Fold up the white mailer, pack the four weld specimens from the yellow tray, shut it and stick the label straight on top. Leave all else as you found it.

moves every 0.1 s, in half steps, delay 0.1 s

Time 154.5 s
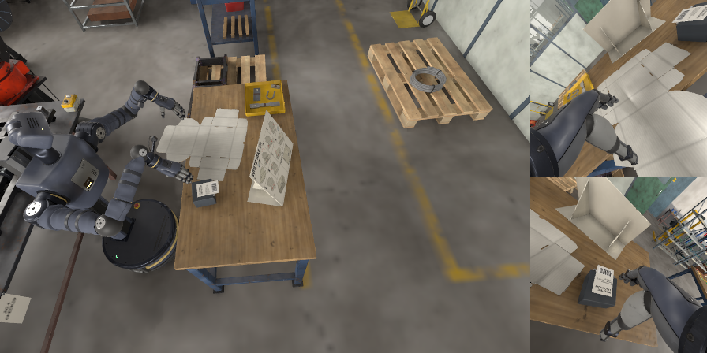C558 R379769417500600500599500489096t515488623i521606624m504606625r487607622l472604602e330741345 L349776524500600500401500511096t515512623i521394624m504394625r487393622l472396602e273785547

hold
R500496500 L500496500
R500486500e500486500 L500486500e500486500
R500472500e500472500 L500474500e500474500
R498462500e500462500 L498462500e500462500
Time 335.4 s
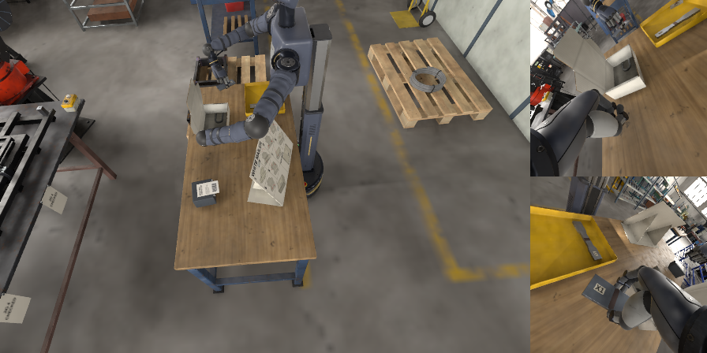C558 R413788604500600500552500414041t515520624i524576625m505576625r490543556l479541551e463735665 L411779469500600500529500404000t534435601i520458563m505459564r490463559l478462554e479692421

R473496493500538500500
R480496496500538500500
R488496495500538500500
R490494495500538502500
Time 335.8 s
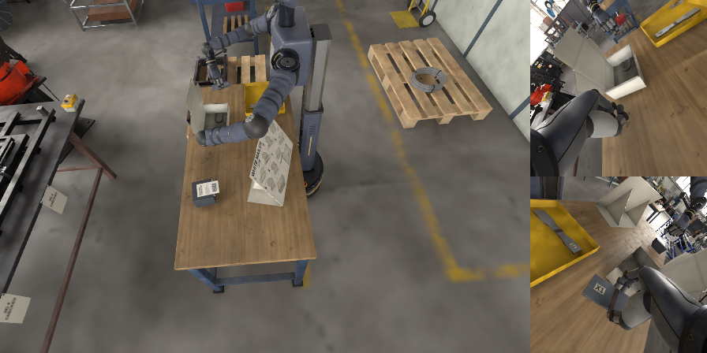C558 R408788603501600500525499403041t515520624i524576625m505576625r490543556l479541551e465735666 L411779469500600500529500404000t534435601i520458563m505459564r490463559l478462554e479691421

R493494493500538502500
R495494493500538500500
R499496494500538500500
R499496494500538500500
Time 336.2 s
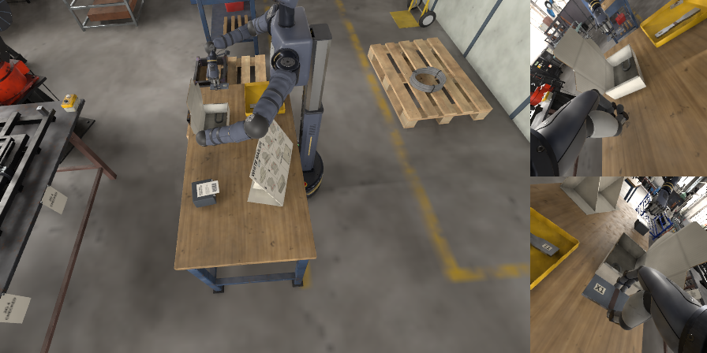C558 R406788602501600500495500400041t515520624i524576625m505576625r490543556l479541551e470735670 L411779469500600500529500404000t534435601i520458563m505459564r490463559l478462554e479691421

R501496494500538500500
R500494496500538500500t504545481
R503496494500538500500
R503496492500538502500
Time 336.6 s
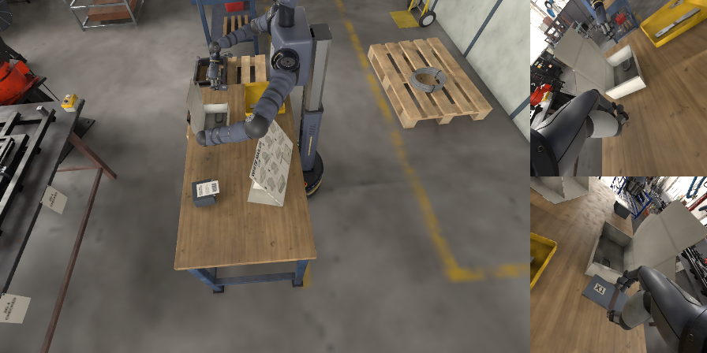C558 R406787600501600500467500406041t515520624i524576625m505576625r490543556l479541551e474735672 L411779469500600500529500404000t534435601i520458563m505459564r490463559l478462554e479691421

R503496490500538502500
R503494490500538500500
R503494490500538500500
R503496488500538500500
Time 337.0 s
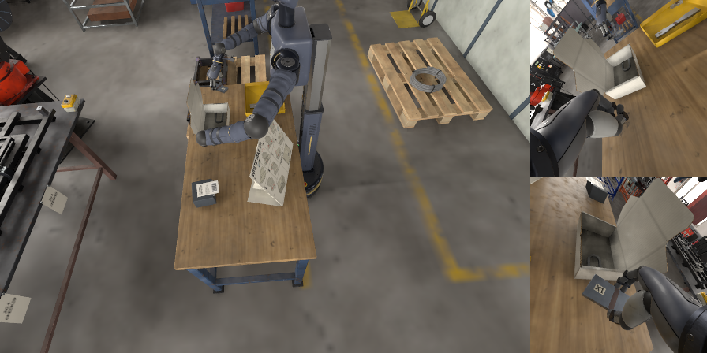C558 R406787599500600500444500417041t515520624i524576625m505576625r490543556l479541551e477735673 L411779469500600500529500404000t534435601i520458563m505459564r490463559l478462554e479691421

R503496486500538500500
R502496482500538500500
R502496478500538500500
R503496470500538500500
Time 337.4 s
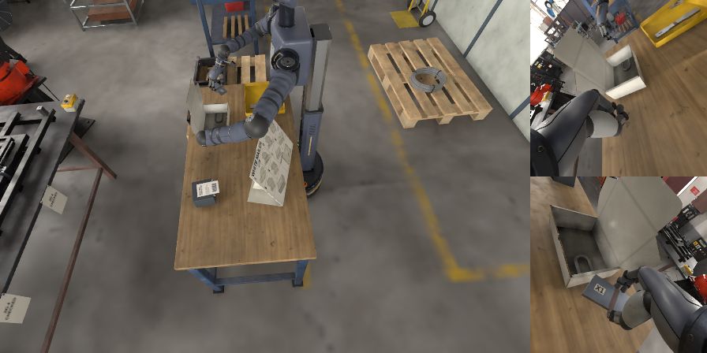C558 R406787595500600500420500440041t515520624i524576625m505576625r490543556l479541551e479742669 L411779469500600500529500404000t534435601i520458563m505459564r490463559l478462554e479691421

R503500452500536500500
R499500432500534500500
R499500411500530500500
R496500395500524500500
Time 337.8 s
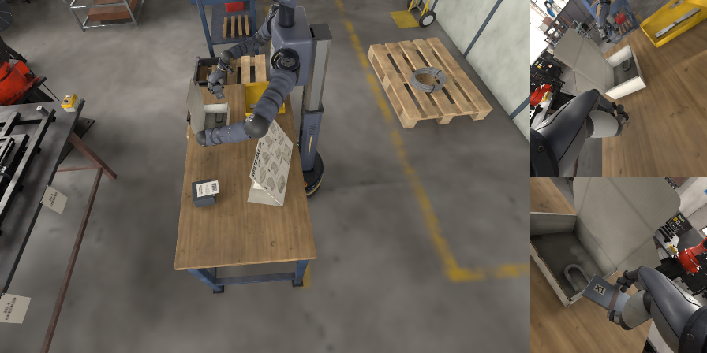C558 R406787584500600499407500464041t515520624i524576625m505576625r490543556l479541551e476754654 L412779469500600500529500404000t534435601i520458563m505459564r490463559l478462554e479691421

R497502387502522500500e461546388
R497502387502520500500e463534386
R497502387500520500500e471526385
R497502389500520500500e476518383
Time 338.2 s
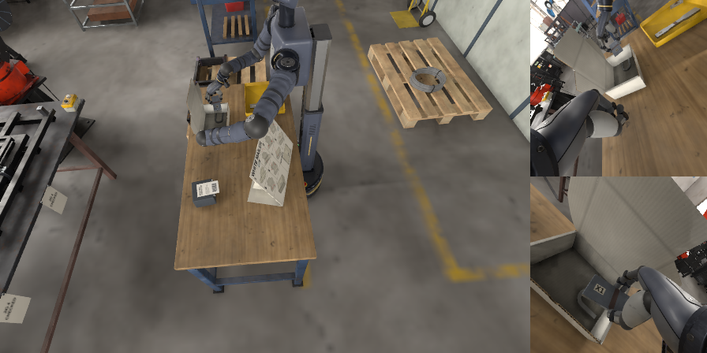C558 R405789559500600500402500480041t515520624i524576625m505576625r490543556l479541551e469762628 L411779469500600500529500404000t534435601i520458563m505459564r490463559l478462554e479691421

R495504389500520502500e479508383
R488506394500520502500e483498390
R474522421500514500500
R459532450500508500500
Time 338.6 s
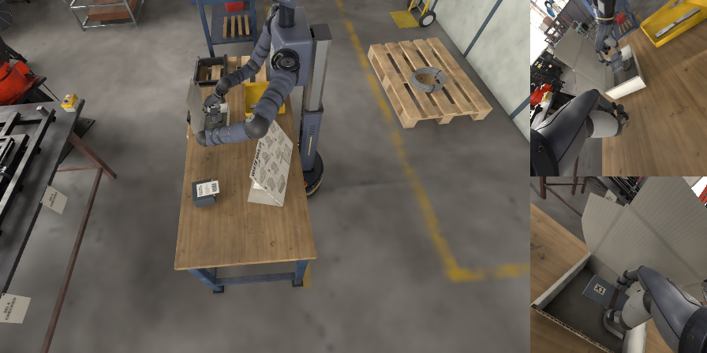C558 R403791536500600500400500495041t515520624i524576625m505576625r490543556l479541551e464762605 L411779469500600500529500404000t534435601i520458563m505459564r490463559l478462554e479691421

R470524479
hold
R500498504498500502500
hold
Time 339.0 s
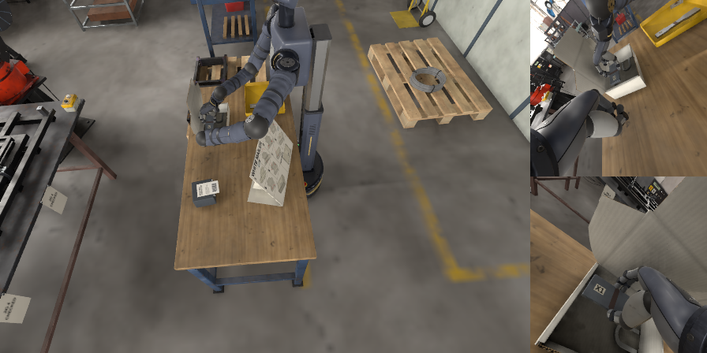C558 R397795531500600500400500497041t515520624i524576625m505576625r490543556l479541551e463761601 L411780469500600500529500404000t534435601i520458563m505459564r490463559l478462554e479691421

hold
hold
R501522508
R503548514
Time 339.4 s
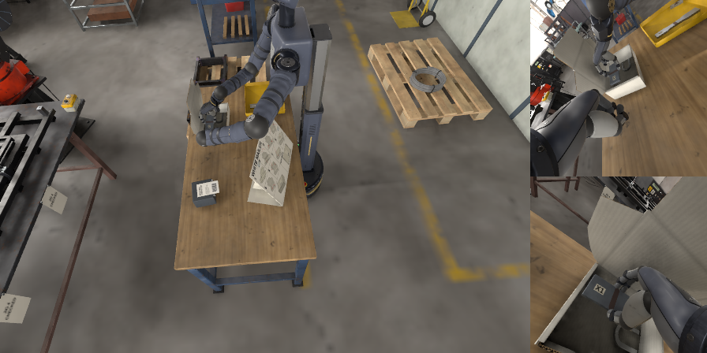C558 R397796531500600500400500497041t515520624i524576625m505576625r490543556l479541551e464762602 L411779469500600500529500404000t534435601i520458563m505459564r490463559l478462554e479691421

R503566510
R502570502
R502556500
R500536500
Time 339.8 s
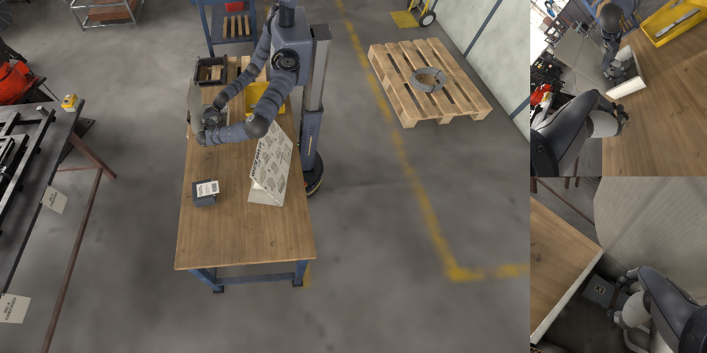C558 R398811533500600500400500497041t515520624i524576625m505576625r490543556l479541551e467764602 L411779469500600500529500404000t534435601i520458563m505459564r490463559l478462554e479692421

R500526500e498498500
R502524500t504536488i498481496m500482494
R500514502t501513498i499494499m500494499
Rt500499500i500501500m500501500
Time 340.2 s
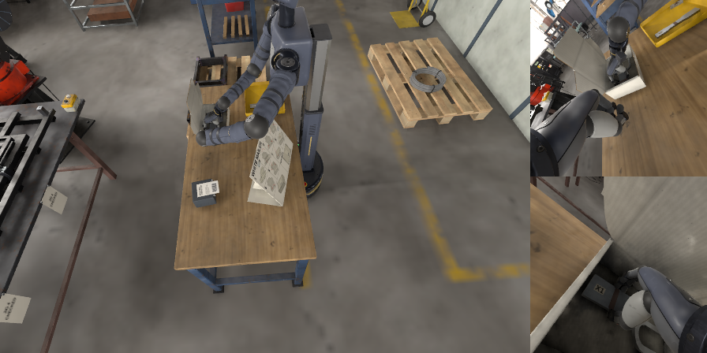C558 R398817533500600500400500497042t514520624i524576625m506576625r490543556l479541551e467764602 L411779469500600500529500404000t534435601i520458563m505459564r490463559l478462554e479691421

Rt500498500i500502500m500502500
Rt500497500i500503500m500503500
Rt500496500i500504500m500504500
Rt501494500m500504500r500498504l500500503
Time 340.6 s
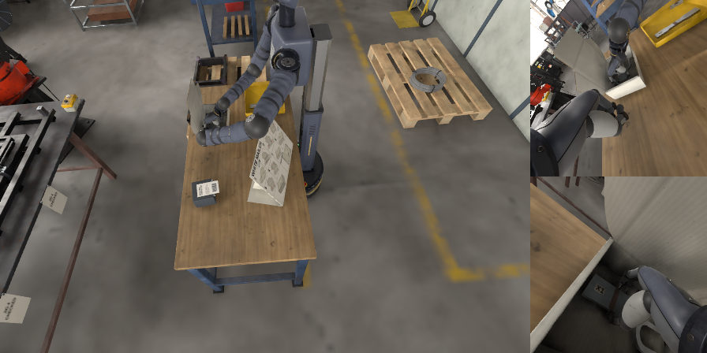C558 R398817533500600500400500497047t514517624i524579625m506579625r490543556l479541551e467764602 L412779469500600500529500404000t534435601i520458563m505459564r490463559l478462554e479691421

Rt501495500i500501500r500499504l500499503
Ri500497500m501502500r500498507l501498506
Rt500503500i500499500m501499500r500499507l501498506
R502494500t501512499i500496500m500495499r500499504l500499504
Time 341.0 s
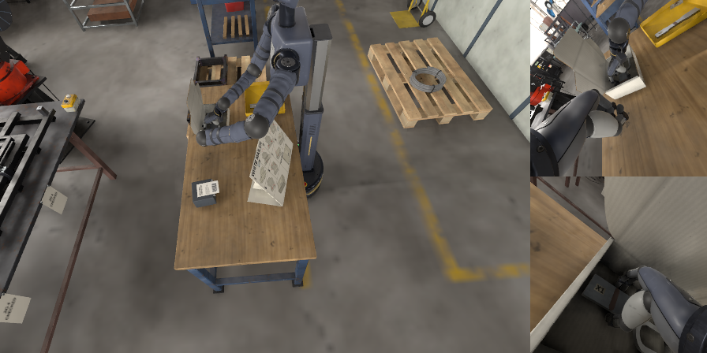C558 R398817533500600500400500497053t515513624i524580625m506582625r490541562l479540556e467764602 L412779469500600500529500404000t534435601i520458563m505459564r490463559l478462554e479691421

R502454500t501520497i499493499m500491498r500500499l500501499
R502410500t501521496i499490499m500490498l501500497
R514394499t499491501i500501500m500501501r500500502l500500502
R528398505t499485503m500504502r500500502l500499503e489496511
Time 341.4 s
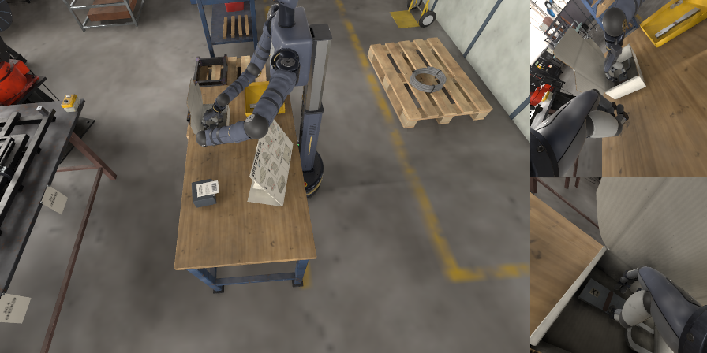C558 R398804533499600499400499498024t516533621i523572624m506573623r490541562l479540556e466763603 L411779469500600500529500404000t534435601i520458563m505459564r490463559l478462554e479691421

R531422531500496498500l500500503
R526452561500490498500t500495500i501501500m500500501r500500501
R515478590500484500500
R507490607500482500500t500501500i500498500
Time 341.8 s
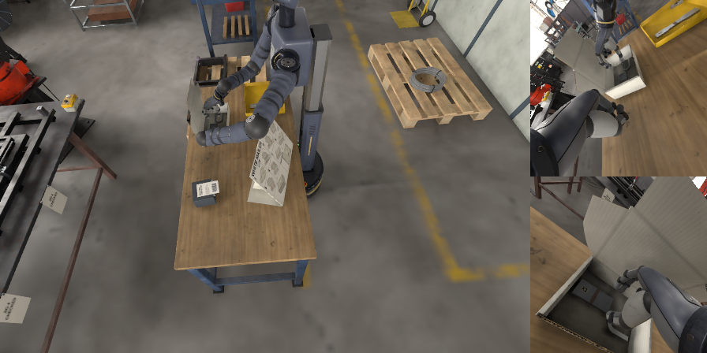C558 R404790542500600499400499492046t515517624i524578625m506577626r491541565l479539559e467764616 L412779469500600500529500404000t534435601i520458563m505459564r490463559l478462554e479692421

R505494613500482498500t500501500
R505494611500482498500t500502500i500498500m500498499e521478617
R505494609500482500500t500505499i500499500m500497499e522468617
R504494601500482500500t500501500i500501500m500499500
